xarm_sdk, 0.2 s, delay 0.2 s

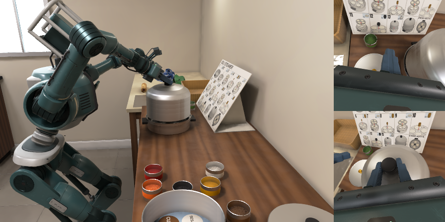R 485 25 1044, 73 37 -57, 45 -89 0, 33. L 499 213 998, 75 -18 -64, -23 -97 0, 0. Base. Camera 423 -1134 1315, 4 94 -34, 100 -5 -2
right.set_servo_cartesian([484.9, 24.8, 1043.8, 180.0, -54.9, 26.9])
right.set_gripper_position(255)
left.set_servo_cartesian([499.0, 213.1, 998.3, 179.9, -50.2, -13.3])
left.set_gripper_position(0)
base.move(0.0, 0.0, 0.0)

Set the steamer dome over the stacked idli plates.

right.set_servo_cartesian([485.1, 24.1, 1025.7, 180.0, -54.8, 26.8])
right.set_gripper_position(172)
left.set_servo_cartesian([498.6, 213.0, 998.5, 179.9, -50.2, -13.3])
base.move(-0.1, -0.2, 0.0)
